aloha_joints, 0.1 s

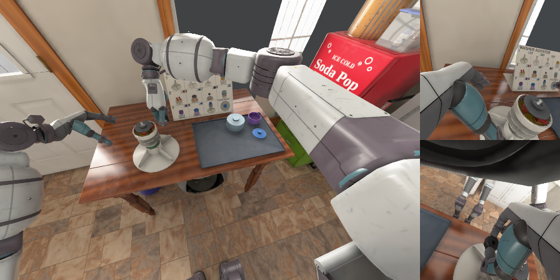R joints 110 17 -87 73 120 -103 -108, 693 30 976, -1 0 -100, -98 21 1, 14, tips 24 34 133, 26 81 135, 9 56 79. L joints 43 37 0 108 68 -72 32, 723 267 959, 0 -70 -71, -100 -1 0, 119, tips 21 14 152, 30 -130 154, 6 -130 154. Torso joints 452. Base. Head -17 51. Camera 203 -23 1402, 60 -19 -78, -30 -95 0
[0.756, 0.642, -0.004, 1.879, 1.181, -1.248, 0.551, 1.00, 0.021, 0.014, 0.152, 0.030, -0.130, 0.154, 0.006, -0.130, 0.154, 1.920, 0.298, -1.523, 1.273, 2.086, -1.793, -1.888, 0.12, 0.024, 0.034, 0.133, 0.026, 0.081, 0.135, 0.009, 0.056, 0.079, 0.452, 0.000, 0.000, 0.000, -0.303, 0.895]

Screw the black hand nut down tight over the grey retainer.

[0.755, 0.642, -0.003, 1.880, 1.182, -1.247, 0.551, 1.00, 0.021, 0.014, 0.152, 0.030, -0.130, 0.154, 0.006, -0.130, 0.154, 1.978, 0.151, -1.582, 1.149, 2.099, -1.876, -2.059, 0.00, 0.025, 0.040, 0.131, 0.027, 0.071, 0.132, 0.009, 0.056, 0.079, 0.452, 0.000, 0.000, 0.000, -0.302, 0.895]
